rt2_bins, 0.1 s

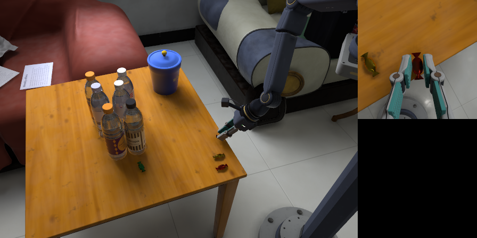R 433 14 564, 53 18 -83, 32 -95 0, 17. Camera 251 716 1355, 32 -62 -71, -88 -47 1

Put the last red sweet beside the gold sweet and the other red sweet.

0 128 128 132 128 128 128 215
